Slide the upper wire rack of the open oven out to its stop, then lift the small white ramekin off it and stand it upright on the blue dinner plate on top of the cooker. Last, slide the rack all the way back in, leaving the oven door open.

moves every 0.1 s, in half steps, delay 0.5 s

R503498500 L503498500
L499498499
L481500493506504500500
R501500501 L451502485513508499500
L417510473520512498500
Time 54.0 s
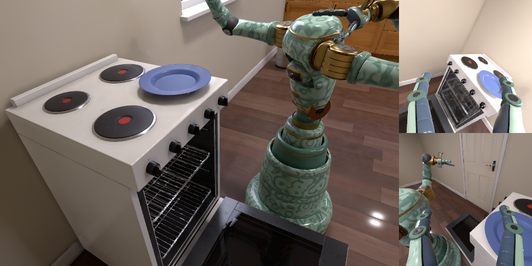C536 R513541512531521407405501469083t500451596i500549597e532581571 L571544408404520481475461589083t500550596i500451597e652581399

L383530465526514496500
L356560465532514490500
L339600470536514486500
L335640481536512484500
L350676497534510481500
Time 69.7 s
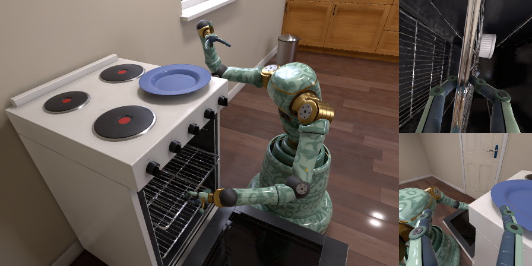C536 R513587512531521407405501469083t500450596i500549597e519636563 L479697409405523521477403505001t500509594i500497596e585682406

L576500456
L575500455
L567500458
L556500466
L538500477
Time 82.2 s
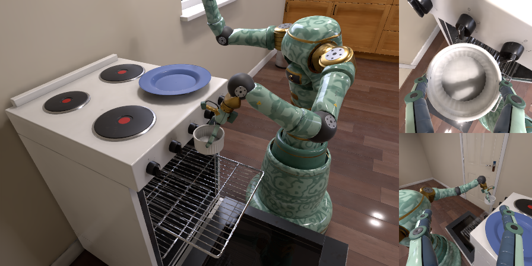C536 R513538512531521407405500468083t500450596i500549597e525586559 L500609398451587504508500600082t500545597i500452596e576603394

R501462501e504460496 L503462500e495462510
R501468501501500499500e504464499 L503468500e497466511
R501476499e504474499 L503476500e495474510
R501486499e501484499 L503484503e492488509
L501492501
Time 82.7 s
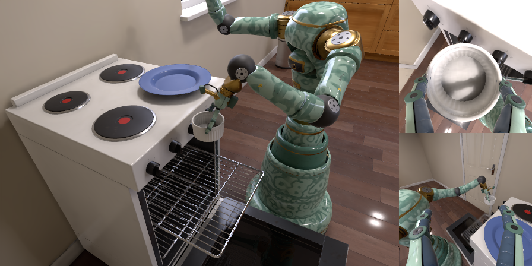C536 R513527512531521407405500469083t500450596i500549597e527574558 L500597398451587503508500600082t500545597i500452596e575592396

hold
L503496500500500500500
hold
hold
L498482518
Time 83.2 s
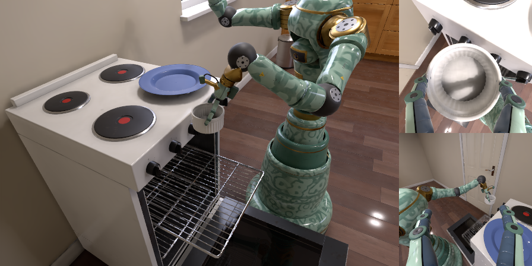C536 R513522512531522407405501469083t500450596i500549597e528568559 L500593398451587504508500600082t500545597i500452596e575587398

L490470536
R503498503 L481466557
L475466574
L471472585
L470480589
L468488590
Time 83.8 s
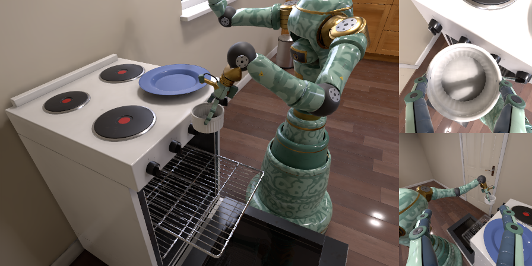C536 R513522512531522407405501469083t500450596i500549597e528568558 L499591400451587504508500600082t500545597i500452596e573586399

L468494590
L469498592
L469502592t500468500i500552495
L468504590500502500500
L468504590
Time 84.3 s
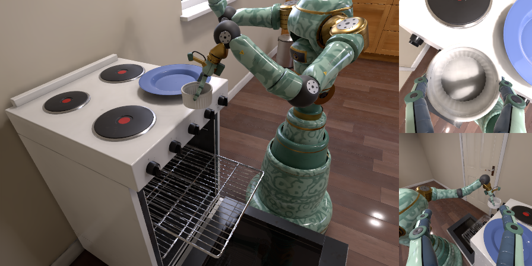C536 R513522512531522407405501469083t500450596i500549597e528568559 L491584422451587503507500600082t500545597i500452596e561584410

L470504589500500500500
L471506588e472478565
L473504583e477474564
L476502572e481474563
L483502556e487478552
